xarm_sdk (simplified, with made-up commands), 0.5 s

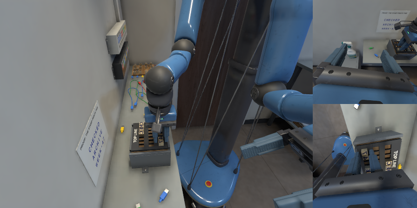R 462 176 132, 0 0 -100, 94 -35 0, 26. L 402 456 292, 84 -33 -42, -43 -89 -16, 94. Base. Camera 620 515 552, -32 -74 -59, -91 42 -3
right.set_servo_cartesian([462.5, 175.6, 132.1, -180.0, -0.1, 69.4])
right.set_gripper_position(237)
left.set_servo_cartesian([402.2, 455.6, 292.0, -159.5, -63.3, -44.1])
left.set_gripper_position(850)
base.move(0.0, 0.0, 0.0)

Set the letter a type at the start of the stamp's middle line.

right.set_servo_cartesian([441.6, 61.9, 138.3, -181.2, -2.0, 81.6])
left.set_servo_cartesian([402.0, 455.2, 292.3, -159.4, -63.2, -44.1])
base.move(-0.1, -0.1, 0.0)
